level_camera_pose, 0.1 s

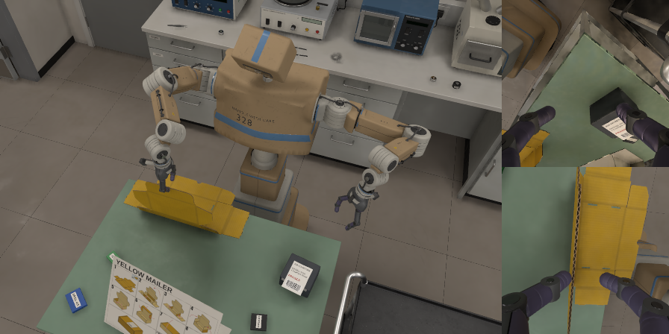R -286 1359 964, 2 99 10, 27 -10 96, 30, tips 0 -23 146, 0 23 146. L 355 1445 872, -32 94 -13, 36 0 -93, 66, tips 0 42 146, 0 -41 147. Base. Camera 2506, 1 79 61, 100 -1 0
R429840491502599510527490596030t500500500i500500500 L589861468468594487536500407066t500500500i500500500 B500500500

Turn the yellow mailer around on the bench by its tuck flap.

Ri500501500 B499498500
